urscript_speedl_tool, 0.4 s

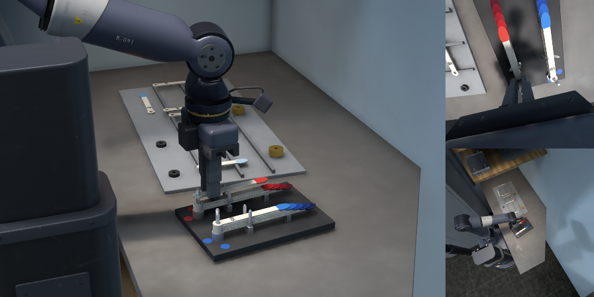R -25 558 1023, 0 100 0, 43 0 -90, 11. Base. Camera 1402, 0 43 90, 100 1 0

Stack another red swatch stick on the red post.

speedl(in_tool([0.000, 0.000, 0.026, 0.00, 0.00, 0.00]), a=5)
rq_move(255)
set_base([0.000, 0.000, 0.000])
